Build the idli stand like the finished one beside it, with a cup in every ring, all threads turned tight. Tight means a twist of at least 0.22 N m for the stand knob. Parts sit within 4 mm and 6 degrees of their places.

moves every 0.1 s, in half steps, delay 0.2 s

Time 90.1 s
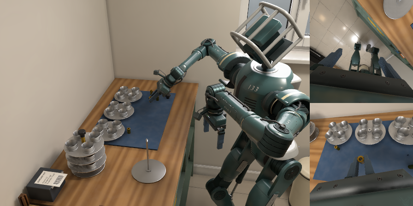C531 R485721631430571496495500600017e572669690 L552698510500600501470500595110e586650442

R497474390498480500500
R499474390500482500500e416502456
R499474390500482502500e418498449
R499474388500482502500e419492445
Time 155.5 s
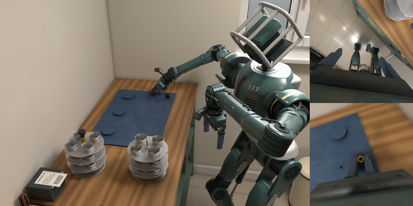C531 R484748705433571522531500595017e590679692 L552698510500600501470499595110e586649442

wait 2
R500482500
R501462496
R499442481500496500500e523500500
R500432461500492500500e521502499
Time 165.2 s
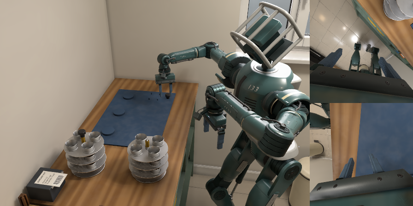C531 R508728657502599483401500486046e578674691 L552698510500600501470499595110e586649442

R509532603514472503500
R508530591513474505500
R508526566509482504500
R504522542508488502500
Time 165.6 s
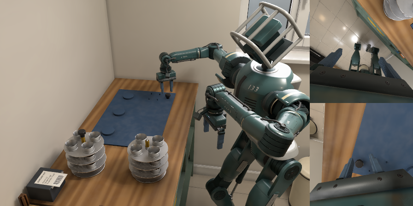C531 R511736682502600496407500464046e585676692 L552698510500600501470499595110e586649442

R503514521
R499504506502498500500
R500500500
hold
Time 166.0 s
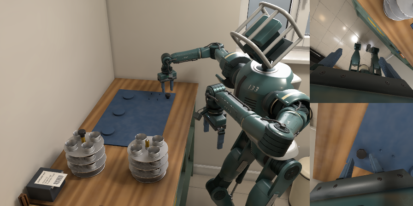C531 R511739690500600500410501457046e586676692 L552698510500600501470499595110e586649442

hold
R500502498500506500500
R500504498500510500500
R500504498500514500500
R501506496500514500500
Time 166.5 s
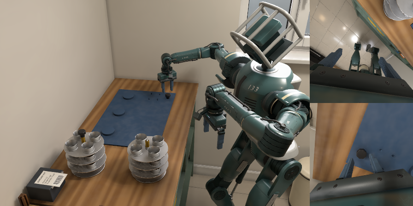C531 R511740690500600500409500459046e586676692 L552698510500600501470499595110e586649442

R501506496500516500500
R500508498500516500500e498506500
R500508498500514500500
R500510498500514502500
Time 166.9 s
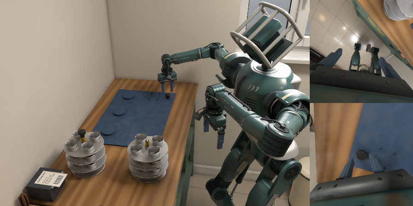C531 R512741689500600500405501470046e586676692 L552698510500600501470499595110e586649442

R500512498500516502500
R500516498500514500500
R500522498500508500500
R500526500
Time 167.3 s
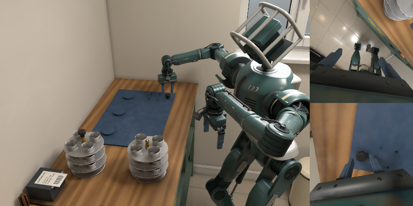C531 R512743689500600500402500480046e586676692 L552698510500600501470499595110e586649442

R500518500
hold
hold
R500500500500500500460
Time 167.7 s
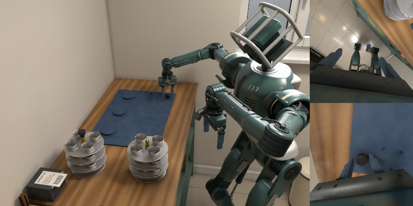C531 R512747689500600500402500482046e585676692 L552698510500600501470500595110e586649442

R500500500500500500460
R500500500500500500460
R500500500500500500466
hold
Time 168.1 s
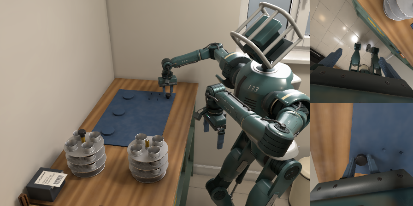C531 R512747689500600500402500482033e585676692 L552698510500600501470499595110e586649442

hold
R500482500
R499460498
R496438484500494500500e506506500
R492426467500486500500e496506499
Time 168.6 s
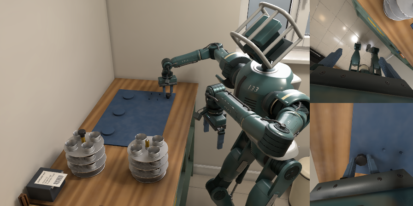C531 R512746689500600500402500482032e585676692 L552698510500600501470500595110e586649442

R486424441500474500500
R483432419500464498500
R481442404500458498500
R478452398500456500500
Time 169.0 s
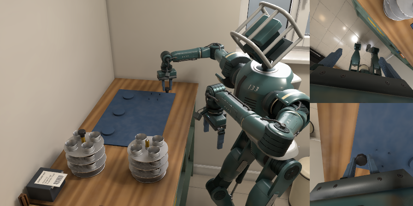C531 R510730680500600500405500469032e583676692 L552698510500600501470500595110e586649442

R479458396498454500500
R477462393498454500500
R477468393498454500500
R478470391498454500500
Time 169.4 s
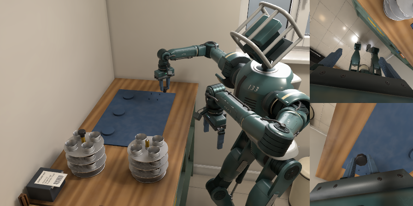C531 R506721661500600501417500444032e576673690 L552698510500600501470500595110e586649442

R478472391498454500500
R476474389500454500500
R478478391500454500500e420464455
R476478389498454500500e422460450
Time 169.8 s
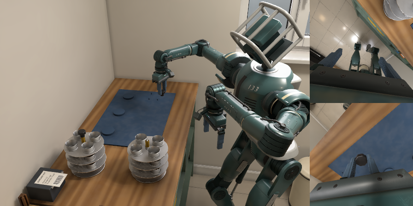C531 R502714638500600500441500419032e560668685 L552698510500600501470500595110e586649442

R476478391498456500500
R476480389500456500500
R478482391500456500500
R478482391498456500500
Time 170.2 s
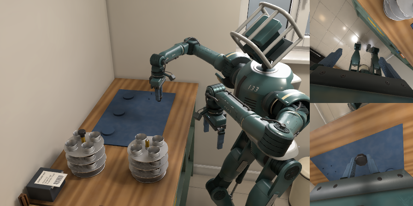C531 R498710615500600500470500404032e543660674 L552698510500600501470500595110e586649442

R477484387498456500500
R477484387500456502500e442478409
R476486389500458502500e451478407
R476486389498458500500e457480401
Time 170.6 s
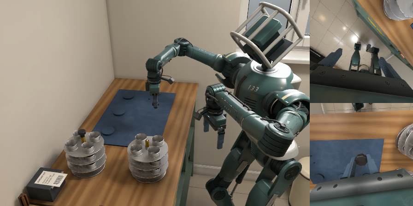C531 R493705589501600501506501400032e526654653 L552698510500600500470500595110e586649442

R477488387498460500500
R477488387500462500500
R476488389500462502500
R476490389500464502500
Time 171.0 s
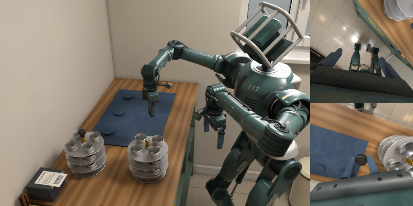C531 R489703565501600500536500407032e518651631 L552699510500600500470500595110e586649442

R476492389500466502500
R476494391500468500500
R478494398500474500500
R480494408500482502500
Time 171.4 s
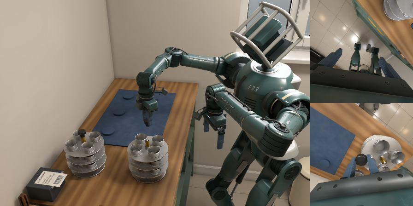C531 R485701545500600501556500417032e517651612 L552698510500600500470500595110e586649442

R484496432500488502500
R488498456
R493500480
R498500493
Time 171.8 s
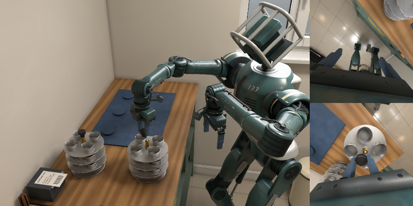C531 R482700524501600501568500427032e522654586 L552698510500600501470500595110e586649442

hold
hold
R511502507
R522506512
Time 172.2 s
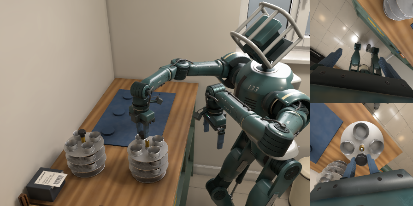C531 R481700523500600500568500427032e522654584 L552698510500600501470500595110e586649442

R520510511
R513516505
R506520501
R500518500
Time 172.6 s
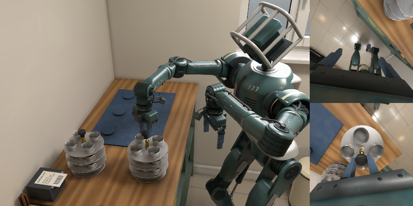C531 R484701524500600500568500427032e520653589 L552698510500600501470499595110e586649442

hold
R498504500
hold
hold
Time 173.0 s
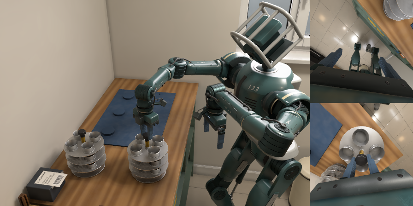C531 R485704524500600501568500427032e520655590 L553698510500600501470499595110e586649442

R498504500500544502500
R498504500500590502500
R498504500500610502500e503488503
R498504500500612502500
R498504500500614502500
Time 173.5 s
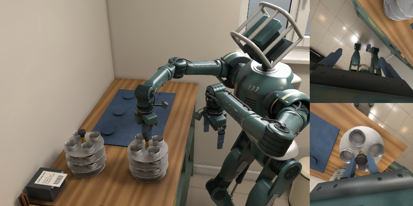C531 R485704524501600500535500406032e520654590 L553698510500600501470499595110e586649442

R498504501500614502500
R498504501500614502500
R498504501501614502500
R498504501501616504500
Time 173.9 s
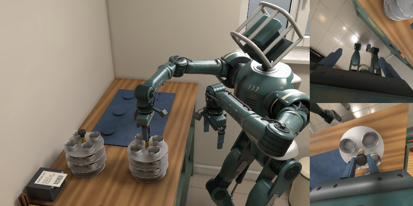C531 R485704524501600500466500406032e520653590 L553698510500600501470499595110e586649442

R498504501501612504500
R498504501499614504500
R498504501499614504500
R500504502501614504500
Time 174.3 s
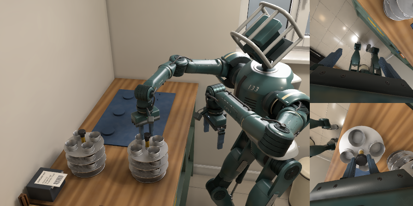C531 R485704524501600500408501460032e521652590 L553698510500600501470499595110e586649442

R500504502501616502500
R500504502501614502500e504486499
R500504502501614502500
R500504502503614503500
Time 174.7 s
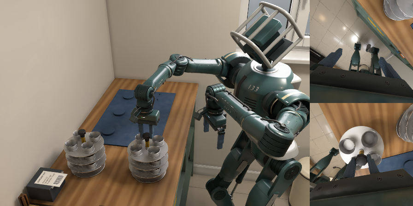C531 R485704524501600499408501539032e521650590 L552698510500600501470499595110e586649442

R500504502503614503500
R500504502503612503500
R500504502503614503500
R500504502504614501500
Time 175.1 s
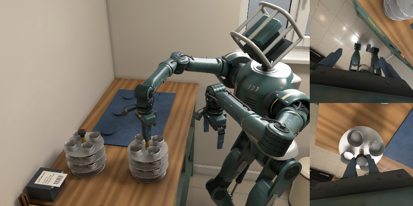C531 R485704524501600499465501594032e522648590 L552698510500600501470499595110e586649442

R500504502502612500500
R500504502502612500500e508486494
R500504502502612500500
R500504502502614500500
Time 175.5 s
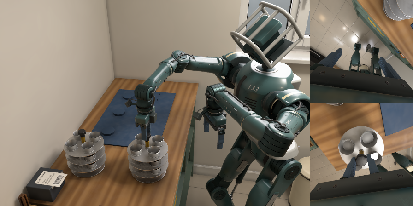C531 R485704524500600499544501590032e522646590 L553698510500600501470499595110e586649442

R500504502502614500500
R500504502502614500500
R500504502502606500500
R498504501502570500500
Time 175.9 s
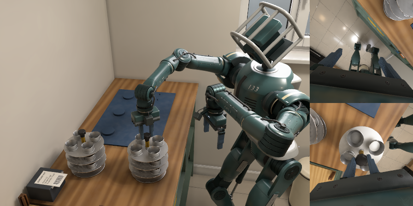C531 R485704524500600499595500531032e524644589 L553698510500600501470499595110e586649442

hold
R498504501502506500500
hold
hold
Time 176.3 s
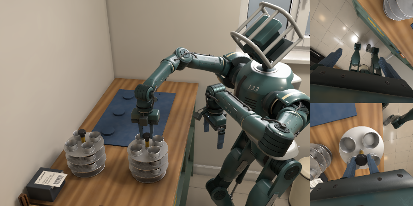C531 R485704524501600500598499481032e524642588 L553698510500600501470499595110e586649442

R498504501501500502514
hold
R500502500500500500500
hold
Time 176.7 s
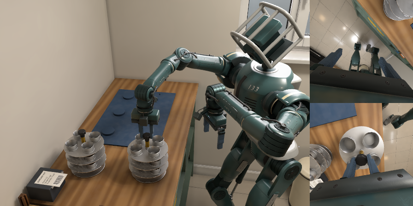C531 R485705525500600500598500480041e524642588 L552698510500600501470499595110e586649442

R500498500500492500500
R498500500500456500500
R500500500500418498500
R500500500500398498500
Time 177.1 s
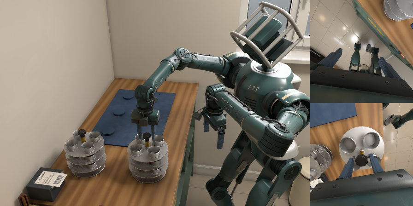C531 R485704524500600500599500486046e524643588 L552698510500600501470499595110e586649442

R500500500500394498500
R500500500500394500500
R500500500500392498500
R500500500500392498500
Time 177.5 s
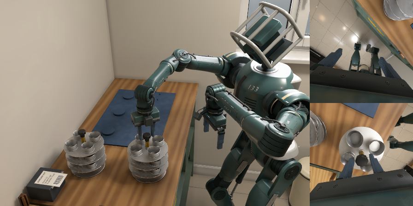C531 R485704524500600500589500546046e523645589 L552698510500600501470499595110e586649442

R500502498500394498500
R500502500500392498500e499504504
R500500500500392498500
R500498500500392500500
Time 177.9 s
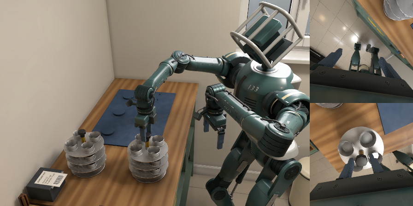C531 R485704524500600500532500595046e522647589 L552698510500600501470499595110e586649442

R500500500500392498500
R500500500500394498500
R500502498499394498500
R500502500499392498500
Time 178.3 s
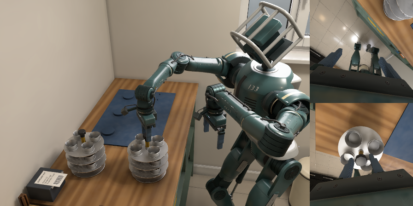C531 R485704525500600501448500585046e521649590 L552698510500600501470500595110e586649442

R500500500500392498500
R500498500500394500500
R500500500500394500500
R500502500500394498500
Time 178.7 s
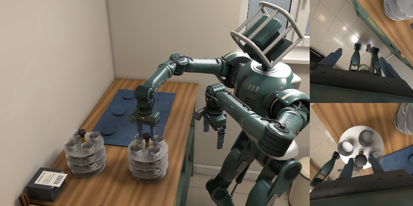C531 R485704524500600500403500524046e521651590 L552698510500600501470500595110e586649442

R500500500500392498500
R500500500500392498500
R500500500500394498500
R500500500500394498500
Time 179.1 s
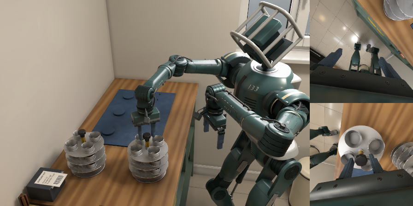C531 R485705524500600500409500459046e520652591 L552698510500600501470499595110e586649442

R500500500500398498500
R500500500500426500500
R500500500500458500500
R500500500500482500500
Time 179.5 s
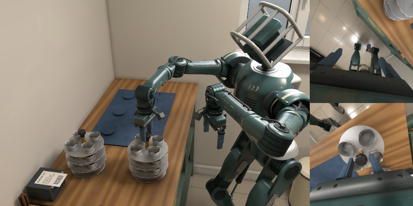C531 R485705524500600500462500407046e520654591 L552698510500600501470499595110e586649442

hold
hold
R500500500500502500460
R500500500500500500460
